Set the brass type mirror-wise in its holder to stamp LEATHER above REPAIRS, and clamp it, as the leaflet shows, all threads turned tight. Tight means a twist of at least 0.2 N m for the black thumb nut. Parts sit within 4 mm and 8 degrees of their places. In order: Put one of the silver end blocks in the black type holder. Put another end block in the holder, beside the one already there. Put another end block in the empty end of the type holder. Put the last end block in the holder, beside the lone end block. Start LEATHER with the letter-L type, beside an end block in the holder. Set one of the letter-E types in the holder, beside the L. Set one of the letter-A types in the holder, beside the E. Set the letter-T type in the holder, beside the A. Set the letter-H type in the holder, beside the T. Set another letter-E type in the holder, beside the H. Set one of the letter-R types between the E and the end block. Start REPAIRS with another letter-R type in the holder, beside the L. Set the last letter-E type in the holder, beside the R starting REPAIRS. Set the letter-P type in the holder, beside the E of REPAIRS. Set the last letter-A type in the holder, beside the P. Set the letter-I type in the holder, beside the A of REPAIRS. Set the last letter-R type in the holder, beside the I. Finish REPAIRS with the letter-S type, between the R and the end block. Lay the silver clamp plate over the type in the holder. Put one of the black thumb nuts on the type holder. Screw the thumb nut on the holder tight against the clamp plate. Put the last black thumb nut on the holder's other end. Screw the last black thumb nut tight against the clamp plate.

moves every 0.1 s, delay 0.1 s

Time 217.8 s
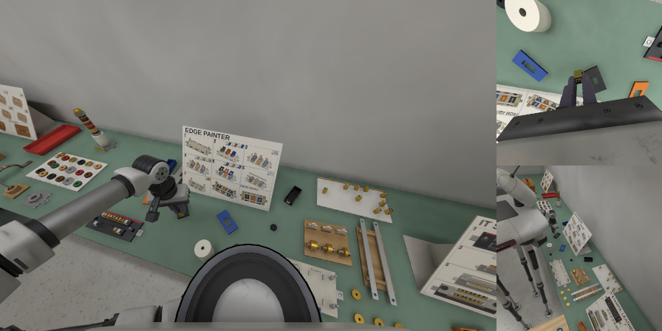C550 R437642314501600500403501476012e417557230 E500549

R435505494500467500500
R435506494500469500500
R435507494500471501500
R435508494500472501500
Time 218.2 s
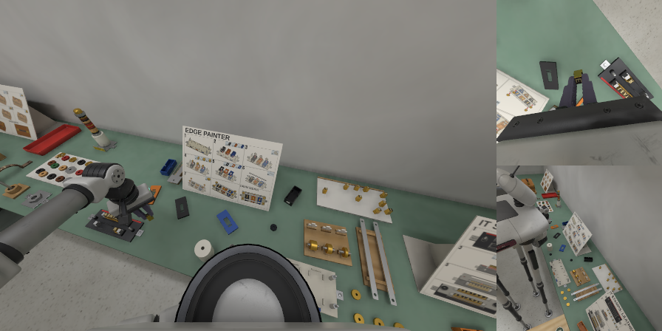C550 R409644311501600500427501432012e417560225 E500549

R436509495500474501500
R438512495500477501500
R443515496500480501500
R461520497500486501500
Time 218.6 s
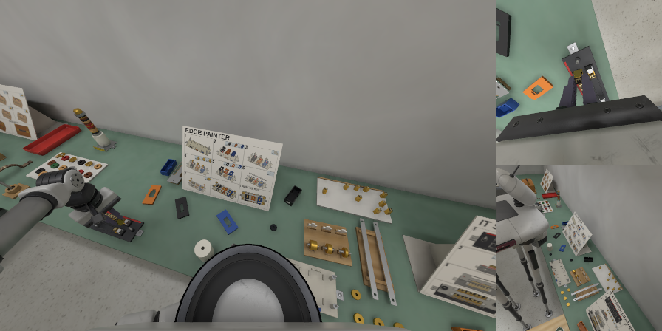C550 R380648307501600500459500409012e416565228 E500549

R481523499500491501500
R494515502500495501500
R499505502
hold
